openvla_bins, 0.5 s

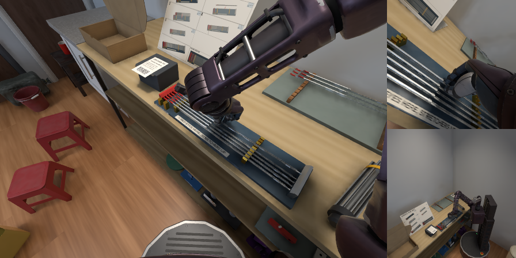R 82 -24 469, 0 60 80, 72 -55 41, 1, tips 13 32 104, 20 45 106, 6 46 105, -8 35 53, -18 33 48. Base. Head 2 52. Camera 1146, 0 -62 -79

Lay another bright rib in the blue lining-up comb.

128 128 128 128 128 128 38 127 123 128 128 134 128 129 133 128 128 128 128 128 128 128 128 128 128 128 128
